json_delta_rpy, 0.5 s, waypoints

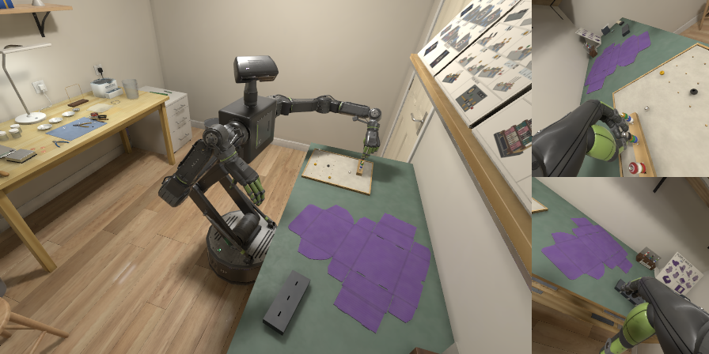R 256 -440 251, 0 0 -100, 100 0 0, 96, tips 15 -12 123, 21 106 124, 4 106 125, -13 107 122, -28 104 102. L 572 326 100, 0 0 -100, -28 96 0, 3, tips 14 -38 123, 25 -59 125, 6 -54 124, -10 -43 56, -22 -42 51. Base. Camera 588 -1036 835, -32 73 -60, 89 45 6

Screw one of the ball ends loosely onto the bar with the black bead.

{"right": {"position": {"x": 0.0, "y": -0.6, "z": -0.2}, "rotation": {"roll": 0.1, "pitch": 0.1, "yaw": 0.0}}, "left": {"position": {"x": 0.0, "y": -1.2, "z": -0.7}, "rotation": {"roll": 0.4, "pitch": -0.2, "yaw": -14.6}, "grip": 0.00, "thumb": {"thumb_x": 1.4, "thumb_y": -2.0, "thumb_z": -0.5}, "index": {"index_x": -1.7, "index_y": 4.3, "index_z": -1.5}, "middle": {"middle_x": 0.6, "middle_y": -1.6, "middle_z": 1.3}, "ring": {"ring_x": -0.4, "ring_y": 0.4, "ring_z": -0.1}, "little": {"little_x": 0.6, "little_y": 0.8, "little_z": 0.3}}, "base": {"forward": -0.3, "left": 0.1, "turn_left": 0.0}}
